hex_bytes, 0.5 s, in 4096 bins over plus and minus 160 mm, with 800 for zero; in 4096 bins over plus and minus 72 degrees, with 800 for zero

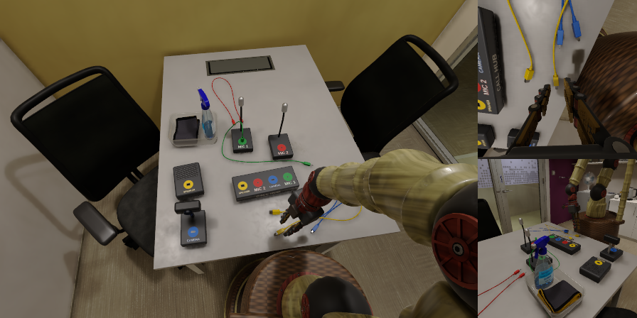R 166 779 217, -18 98 -10, 45 -1 -89, 29. Base. Head 3 58. Camera 857, 0 85 53, 100 0 0

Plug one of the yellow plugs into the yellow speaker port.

8737CA9C68037F87D4C79800800800800800
